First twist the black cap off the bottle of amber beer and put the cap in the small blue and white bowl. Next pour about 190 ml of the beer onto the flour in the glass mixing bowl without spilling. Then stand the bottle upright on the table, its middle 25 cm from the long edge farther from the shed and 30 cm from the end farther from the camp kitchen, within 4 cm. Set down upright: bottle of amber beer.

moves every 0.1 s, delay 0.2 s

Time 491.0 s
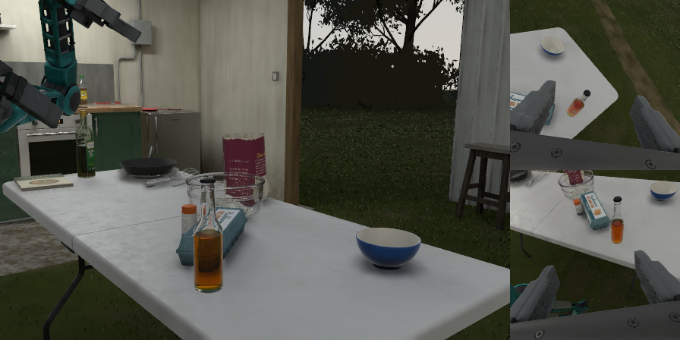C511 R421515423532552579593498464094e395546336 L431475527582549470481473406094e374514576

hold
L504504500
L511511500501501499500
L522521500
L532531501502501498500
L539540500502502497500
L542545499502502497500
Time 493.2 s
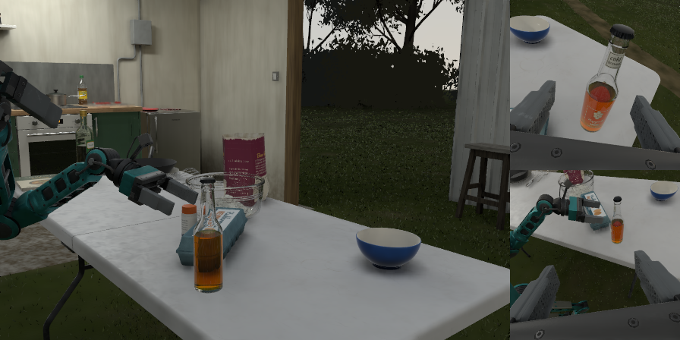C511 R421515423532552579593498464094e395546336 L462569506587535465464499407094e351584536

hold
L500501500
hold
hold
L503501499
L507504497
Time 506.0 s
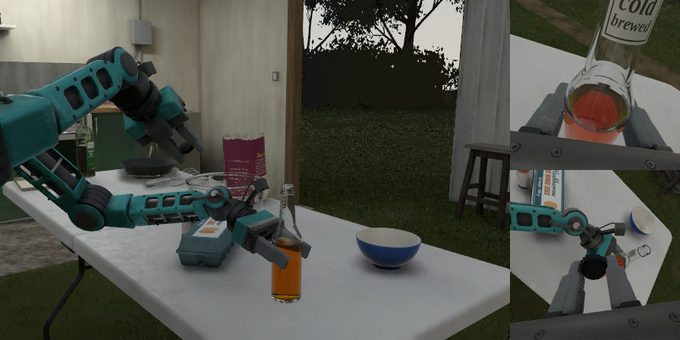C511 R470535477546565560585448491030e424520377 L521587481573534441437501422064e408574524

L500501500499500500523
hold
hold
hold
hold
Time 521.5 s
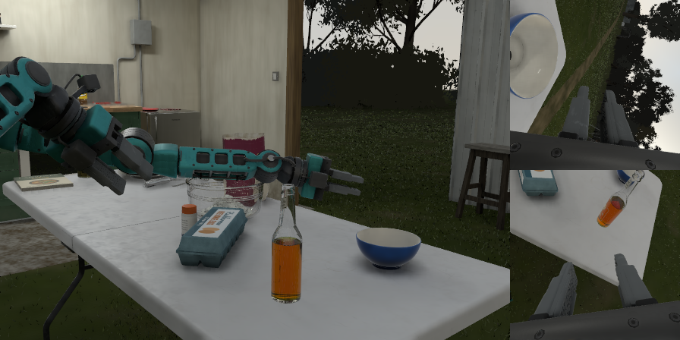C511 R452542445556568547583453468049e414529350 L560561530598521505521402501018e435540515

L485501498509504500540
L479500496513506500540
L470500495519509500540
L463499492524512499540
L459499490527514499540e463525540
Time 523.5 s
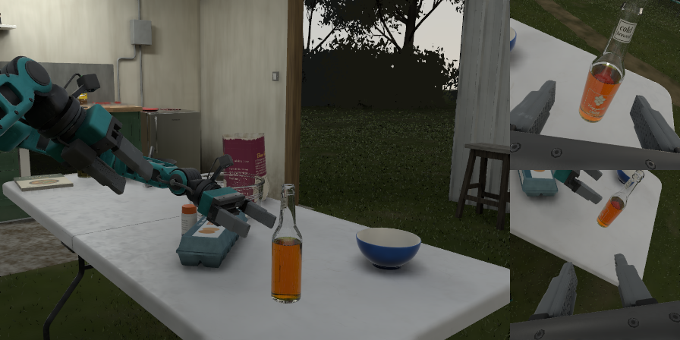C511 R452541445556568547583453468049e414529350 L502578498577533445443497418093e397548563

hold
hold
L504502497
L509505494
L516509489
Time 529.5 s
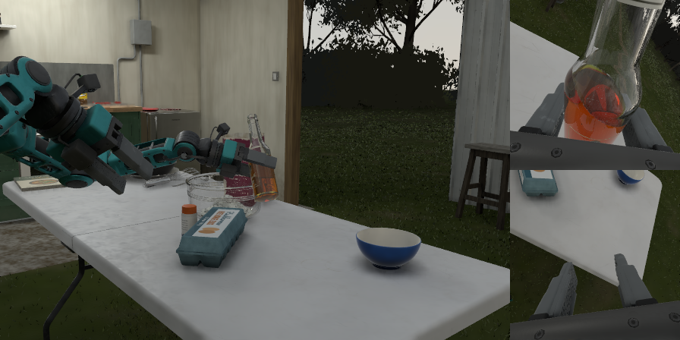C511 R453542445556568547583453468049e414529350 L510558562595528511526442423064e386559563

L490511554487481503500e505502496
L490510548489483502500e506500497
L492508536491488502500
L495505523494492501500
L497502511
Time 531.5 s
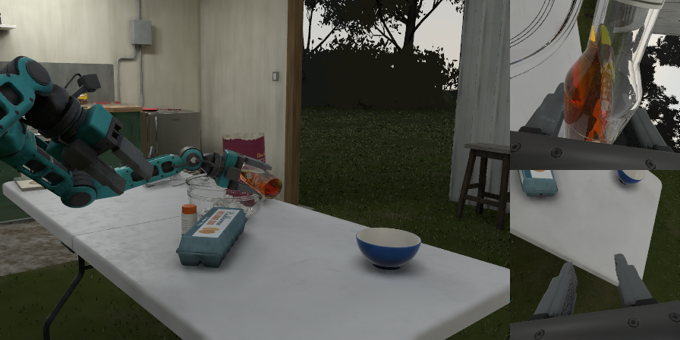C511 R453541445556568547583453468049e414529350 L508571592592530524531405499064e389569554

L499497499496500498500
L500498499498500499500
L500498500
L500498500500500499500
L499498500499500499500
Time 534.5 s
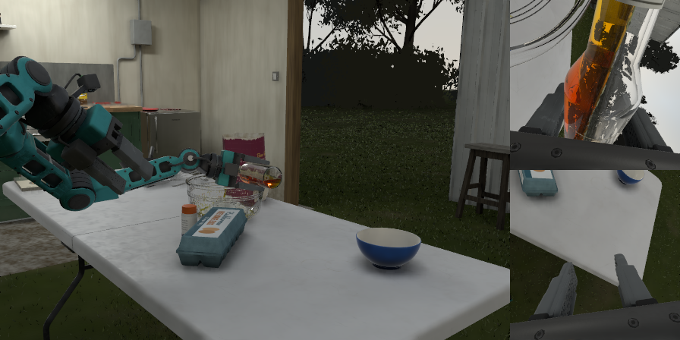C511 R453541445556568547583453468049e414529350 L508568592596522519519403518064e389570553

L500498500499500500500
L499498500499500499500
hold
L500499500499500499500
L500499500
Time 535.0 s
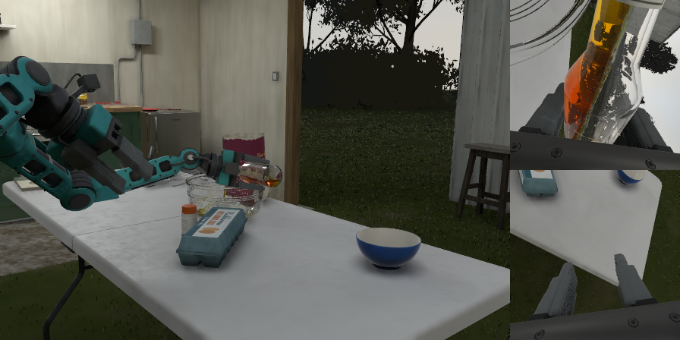C511 R453541445556568547583453468049e414529350 L508568592596521519518404520064e389570553

L500499500499500500500
L499498500499500499500
hold
L500499500499500500500
L500499500499500500500
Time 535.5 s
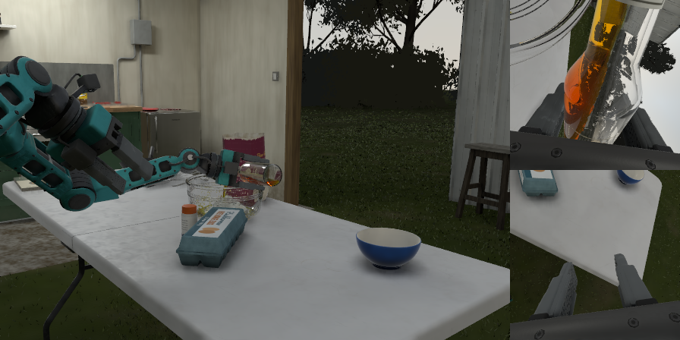C511 R453541445556568547583453468049e414529350 L508567592596521519516404522064e389570553

L500498500499500499500
hold
L500500500501500500500
L500501500504500502500
L500503499507500505500
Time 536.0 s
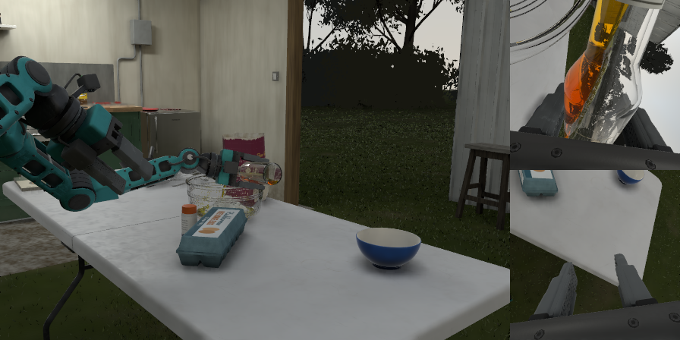C511 R453541445556568547583453468049e414529350 L508567592596520518515404524064e389570553

L500505499510500507500
L500506499514500509500
L499506501517500511500e499494506
L498506503518500512500
L496500506518500512500
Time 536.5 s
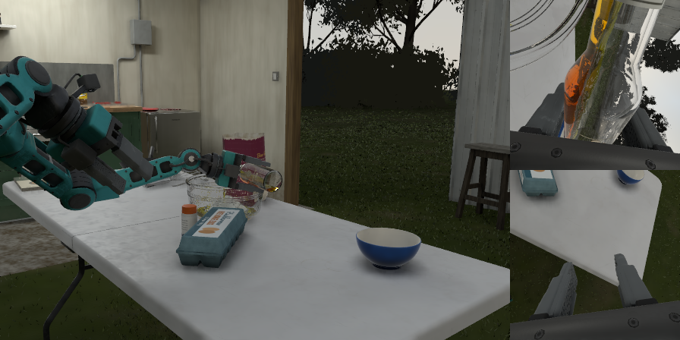C511 R453541445556568547583453468049e414529350 L508570592594527522525404508064e389570553

L495494507518500512500
L494490508516500510500
L495492507513500508500
L497494505508500505500
hold
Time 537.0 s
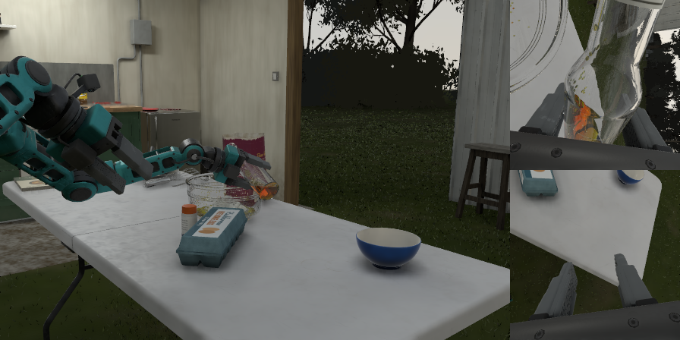C511 R453541445556568547583453468049e414529350 L505569596586538534547416475064e389564558

hold
hold
hold
hold
hold
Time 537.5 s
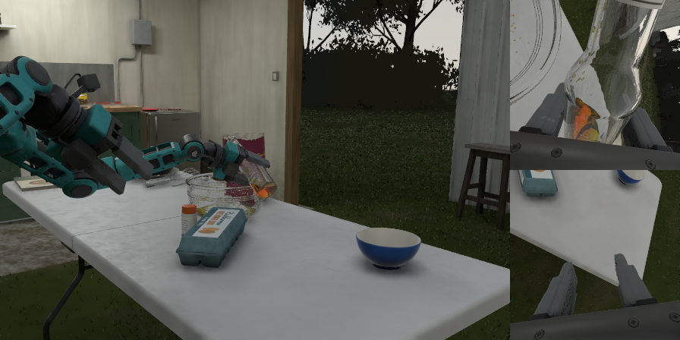C511 R453541445556568547583453468049e414529350 L505568596585539536550418471064e389563558

hold
L501498492503504499500
L503496484506508499500
L505494475510513498500
L507492466513517497500
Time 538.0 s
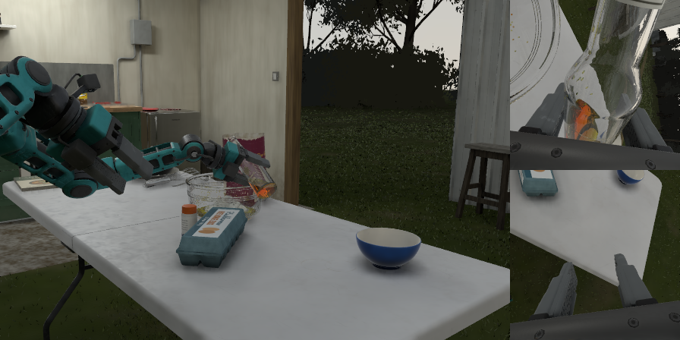C511 R453541445556568547583453468049e414529350 L505568595586538534548418468064e388564559

L508492461515519497500
L509491460516520497500
L508491459516521497500e496476516
L507492458516521497500e499470517
L507491458515521497500
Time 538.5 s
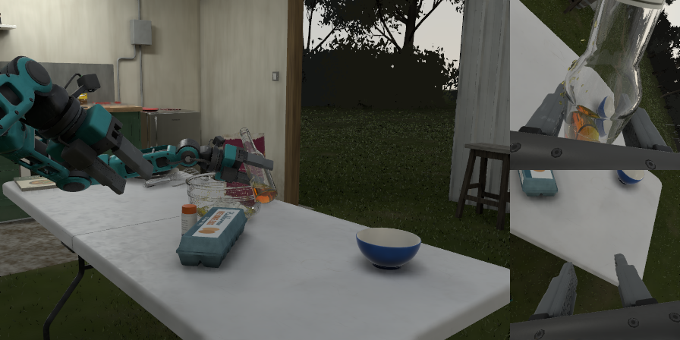C511 R453541445556568547583453468049e414529350 L509564577595527514530429436064e384560563

L507492458515520497500
L505494464514518497500
L504496469513516498500
L505496467513516497500
L506499456514518497500
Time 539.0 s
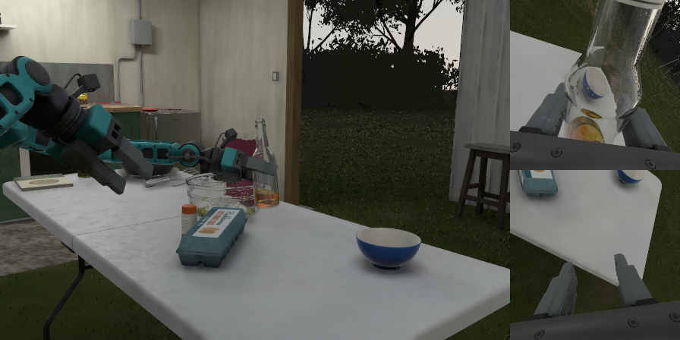C511 R453541445556568547583453468049e414529350 L513560553596522482494453412064e388543569

L507504449515519497500
L508508444515520496500
L509514442514519496500
L509518442514517497500
L508522444513515498500
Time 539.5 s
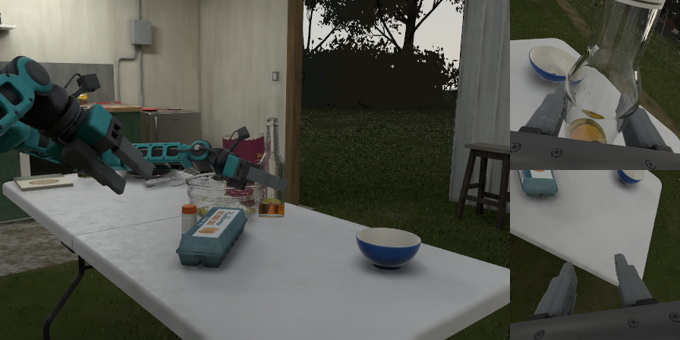C511 R453541445556568547583453468049e414529350 L517562530587525458464476410064e396552562

L507528449511514498500
L506535457509512498500
L503538471506508499500
L501535485503504499500
L500527495
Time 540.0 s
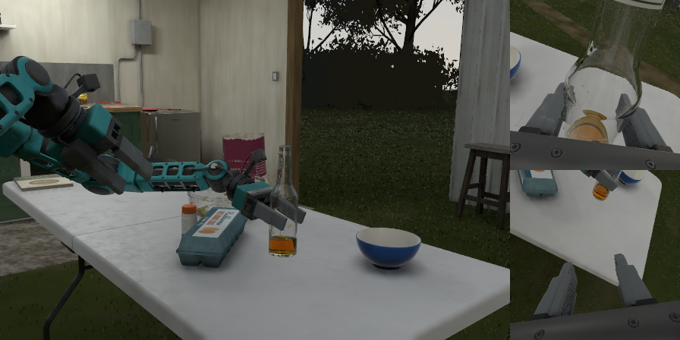C511 R453541445556568547583453468049e414529350 L521579499573533441438498422064e409562545

L500517499501500500500
L500510500
L500506500
L500503501
hold
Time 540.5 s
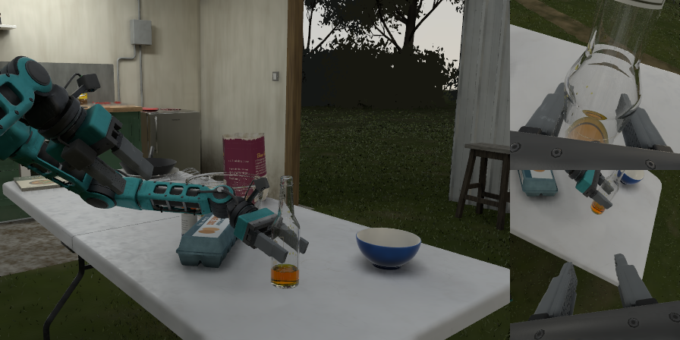C511 R453541445556568547583453468049e414529350 L521591496572534440436500423064e409566541

hold
hold
hold
hold
hold
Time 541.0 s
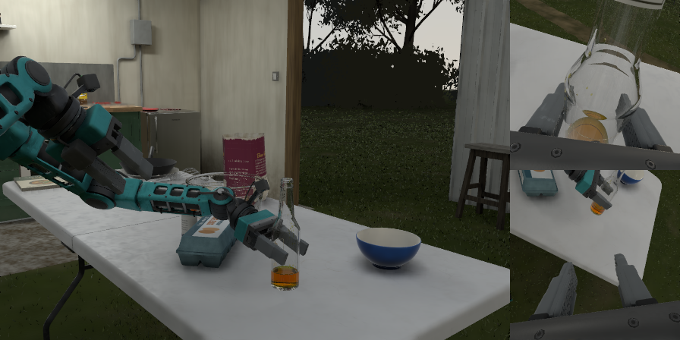C511 R452541445556568547583453468049e414529350 L521591496572534440436500423064e409566541

hold
L500500500
hold
hold
hold
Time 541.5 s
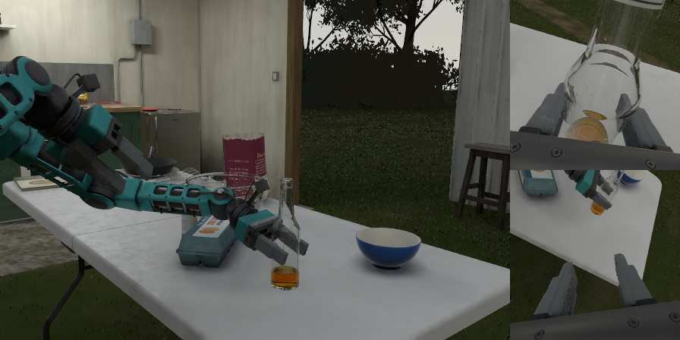C511 R452541445556568547583453468049e414529350 L521591496572534440436500423064e409566541

hold
L500500500500500500530
hold
hold
hold
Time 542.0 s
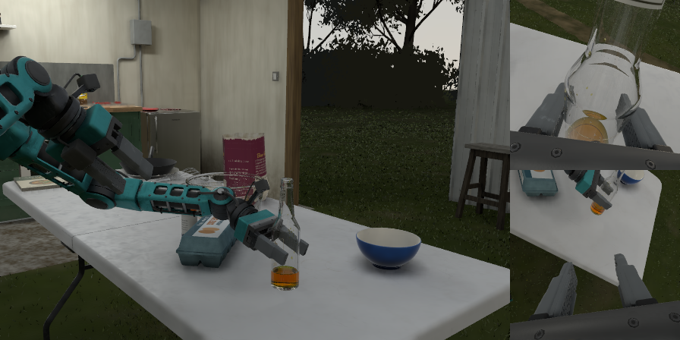C511 R452541445556568547583453468049e414529350 L521591496572534440436500423064e409566541

hold
hold
hold
hold
hold
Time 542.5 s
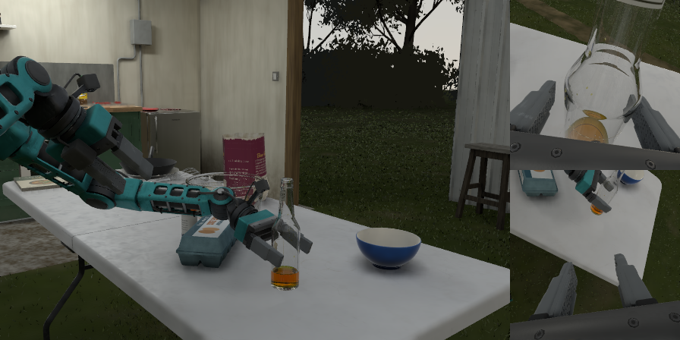C511 R453541445556568547583453468049e414529350 L521591496572534440436500423094e409566541

hold
L498499502
L494498505
L487494511
L479489518
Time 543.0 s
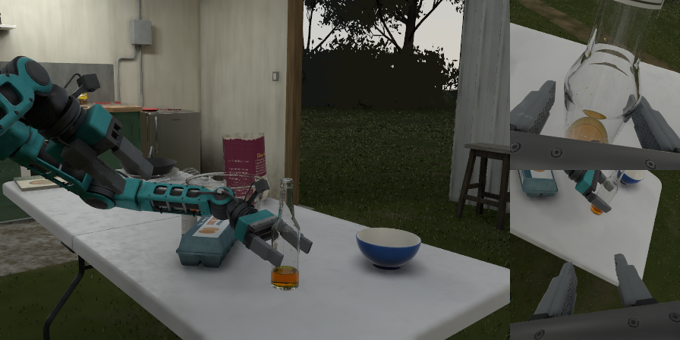C511 R453541445556568547583453468049e414529350 L521591497572534440436500423094e409566541

L474482522
L472476522
L473471521
L476467520
L479466517
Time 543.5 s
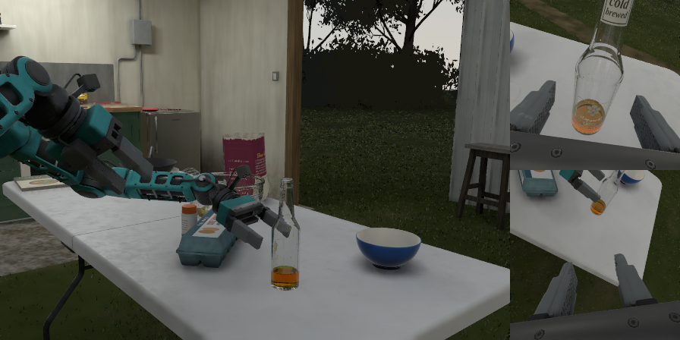C511 R453541445556568547583453468049e414529350 L508581508572534440436500423094e395559558

L483466514
L488471510500501500500
L492480506
L496490503
hold
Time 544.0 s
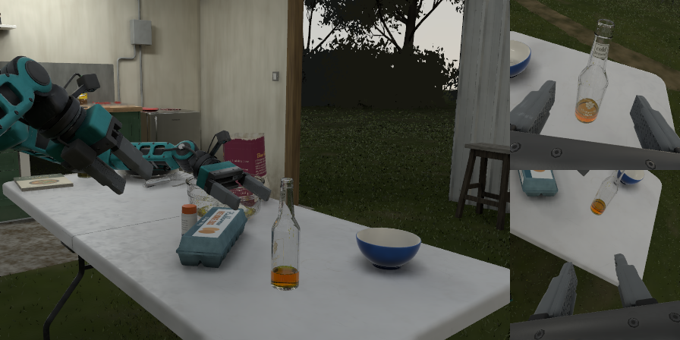C511 R452541445556568547583453468049e414529350 L498564515572535440436500423094e388548568

L500499501
hold
hold
hold
hold
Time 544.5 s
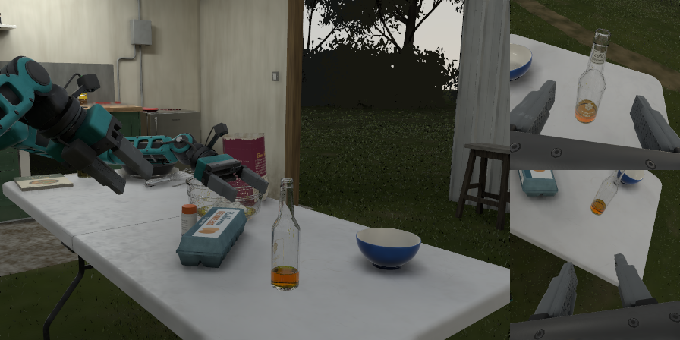C511 R452541445556568547583453468049e414529350 L498562516572534440436500424094e387547568

hold
hold
hold
hold
hold
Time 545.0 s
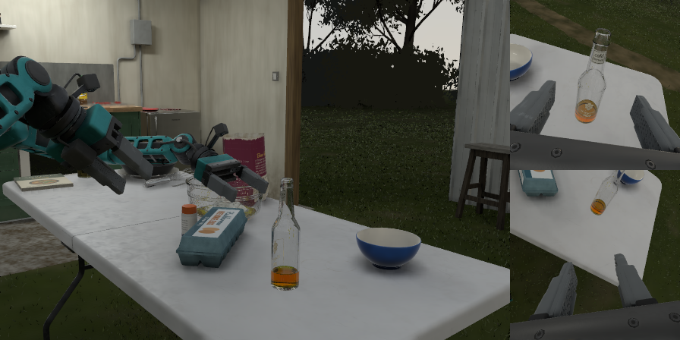C511 R452541445556568547583453468049e414529350 L498562516572534440436500424094e387547568

hold
hold
hold
hold
hold
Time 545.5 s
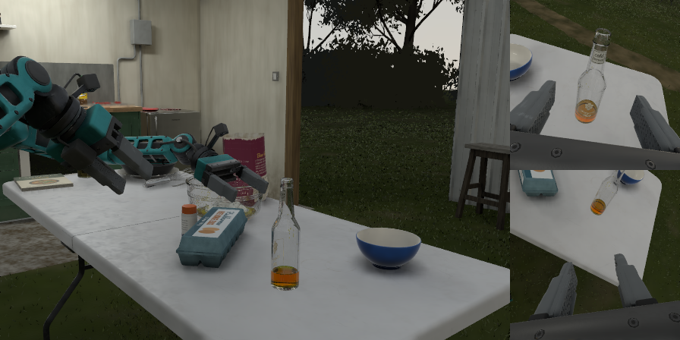C511 R452541445556568547583453468049e414529350 L498562516572534440436500424094e387547568

hold
hold
hold
hold
hold
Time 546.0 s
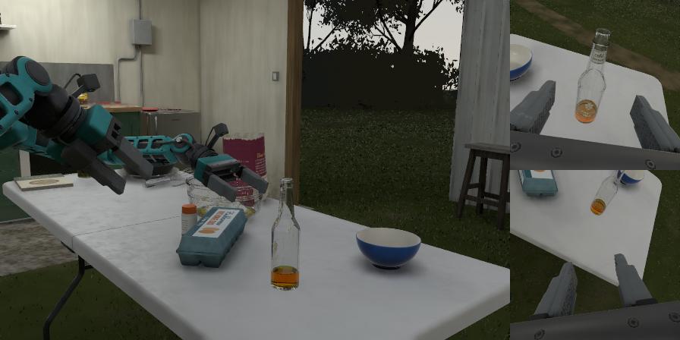C511 R452541445556568547583453468049e414529350 L498562516572534440436500424094e387547568

hold
hold
hold
hold
hold
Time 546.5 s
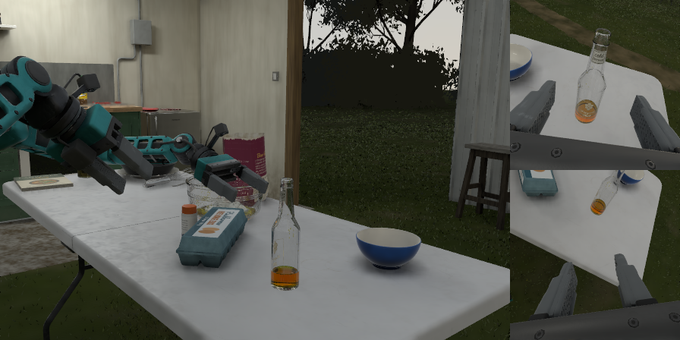C511 R452541445556568547583453468049e414529350 L498562516572534440436500424094e387547568

hold
hold
hold
hold
hold
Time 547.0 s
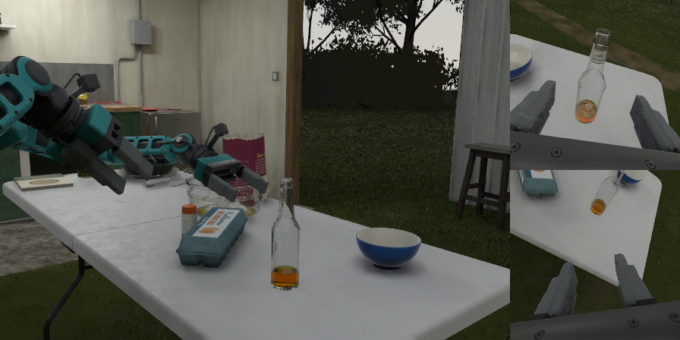C511 R452541445556568547583453468049e414529350 L498562516572534440436500424094e387547568

hold
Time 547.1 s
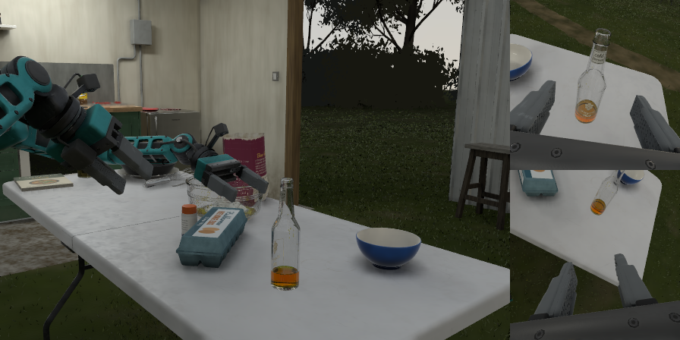C511 R452541445556568547583453468049e414529350 L498562516572534440436500424094e387547568

hold
hold
hold
hold
hold
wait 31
done
